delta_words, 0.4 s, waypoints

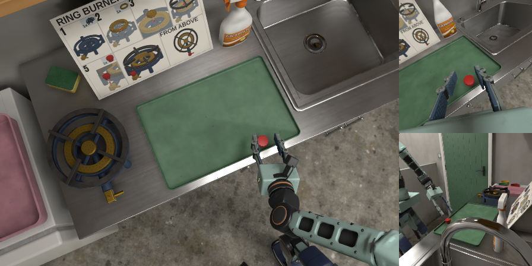R 199 982 199, -4 61 79, 100 1 4, 53. Base. Camera 1983, 0 98 22, 100 0 0

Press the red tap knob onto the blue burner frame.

R down 29 away 6
